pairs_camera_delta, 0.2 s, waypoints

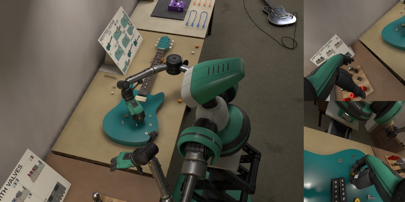R -74 95 1739, 2 66 75, 63 57 -53, 12, tips 14 32 124, 24 59 125, 6 59 124, -10 40 63, -21 39 57. L -99 284 1295, 3 68 74, 93 25 -26, 96, tips 15 12 123, 21 -106 124, 4 -106 125, -13 -107 122, -28 -104 102. Base. Camera 1400, -3 -68 -74

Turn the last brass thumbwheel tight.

R: position x=+0 y=+2 z=+4 rotation rx=+0.9 ry=+21.3 rz=+23.2 grip=-12 thumb thumb_x=+2 thumb_y=+9 thumb_z=-2 index index_x=-1 index_y=-4 index_z=-1 middle middle_x=+0 middle_y=-1 middle_z=-1 ring ring_x=+0 ring_y=+0 ring_z=-3 little little_x=+1 little_y=+1 little_z=-2 | L: position x=+0 y=-1 z=+0 rotation rx=-0.1 ry=+0.0 rz=+0.0 | base forward=+0 left=+0 turn_left=+0.0
